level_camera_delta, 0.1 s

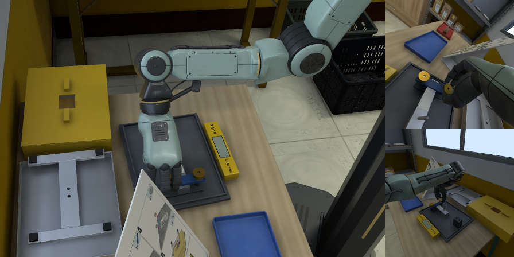R 6 876 642, -1 100 -1, 19 0 -98, 32, tips 20 31 148, 31 82 150, 8 82 150, -13 48 80. Base. Camera 951, 6 74 67, 100 -8 0

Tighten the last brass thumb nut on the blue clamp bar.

R500500500501455499499t500499500i500498499m500500500r500500500
